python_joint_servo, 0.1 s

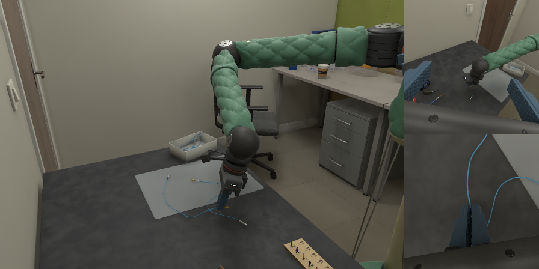R joints 83 54 -103 113 -119 76 98, 736 -292 67, 24 -16 -96, -53 -85 0, 4. L joints 49 35 -22 141 -111 72 16, 582 56 513, 48 -83 -29, -87 -49 -6, 110. Torso joints 713. Camera 1203 325 637, -50 -76 -41, -83 56 -2
right.servo_j([1.456, 0.946, -1.803, 1.977, -2.076, 1.331, 1.706])
right.gripper.move(0.004)
left.servo_j([0.852, 0.615, -0.380, 2.465, -1.945, 1.251, 0.276])
left.gripper.move(0.110)
torso.move(0.713)

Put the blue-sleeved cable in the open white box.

right.servo_j([1.494, 1.002, -1.776, 1.992, -2.032, 1.362, 1.655])
right.gripper.move(0.005)
